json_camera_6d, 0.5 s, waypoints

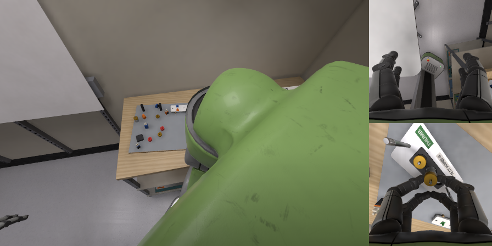R 214 -9 848, 0 57 82, -83 45 -32, 22, tips 19 -18 146, 18 20 146, -18 6 142, -18 -6 141. L -581 389 434, 0 57 82, 5 -82 57, 126, tips 18 74 147, 18 -74 147, -18 -74 147, -18 74 147. Base. Head -56 55. Camera 781, 0 -57 -82
{"right": {"position": [0.214, -0.009, 0.848], "rotation": [0.555, 0.682, -0.476, -0.832, 0.454, -0.320], "gripper": 0.022, "thumb": [0.019, -0.018, 0.146], "index": [0.018, 0.020, 0.146], "middle": [-0.018, 0.006, 0.142], "ring": [-0.018, -0.006, 0.141]}, "left": {"position": [-0.581, 0.389, 0.434], "rotation": [-0.999, -0.040, 0.025, 0.047, -0.821, 0.569], "gripper": 0.126, "thumb": [0.018, 0.074, 0.147], "index": [0.018, -0.074, 0.147], "middle": [-0.018, -0.074, 0.147], "ring": [-0.018, 0.074, 0.147]}, "base": [0.000, 0.000, 0.000], "head": [-0.978, 0.961]}

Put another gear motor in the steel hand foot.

{"right": {"position": [0.214, 0.001, 0.859], "rotation": [0.555, 0.682, -0.476, -0.832, 0.454, -0.320], "gripper": 0.007, "thumb": [0.019, -0.001, 0.139], "index": [0.018, -0.005, 0.136], "middle": [-0.018, -0.003, 0.138], "ring": [-0.018, 0.003, 0.137]}, "left": {"position": [-0.581, 0.389, 0.435], "rotation": [-0.999, -0.040, 0.024, 0.047, -0.820, 0.570], "gripper": 0.126, "thumb": [0.018, 0.074, 0.147], "index": [0.018, -0.074, 0.147], "middle": [-0.018, -0.074, 0.147], "ring": [-0.018, 0.074, 0.147]}, "base": [0.000, 0.000, 0.000], "head": [-0.977, 0.960]}
